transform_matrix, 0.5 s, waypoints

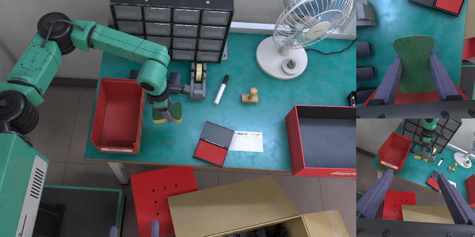R 393 -53 1127, -4 89 -46, 96 17 24, 80. L 442 340 877, 21 2 -98, 7 -100 0, 44. Camera 467 -100 1819, 0 41 -91, 100 5 3
right matrix: -0.292 0.955 -0.042 0.393 0.427 0.170 0.888 -0.053 0.856 0.241 -0.458 1.127; gripper: 0.080
left matrix: 0.974 0.065 0.215 0.442 0.064 -0.998 0.015 0.340 0.215 -0.001 -0.977 0.877; gripper: 0.044

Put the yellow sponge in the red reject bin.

right matrix: -0.293 0.955 -0.042 0.393 0.427 0.170 0.888 -0.053 0.855 0.242 -0.458 1.127
left matrix: 0.977 0.031 0.211 0.353 0.031 -1.000 0.004 0.340 0.211 0.002 -0.977 0.922; gripper: 0.042
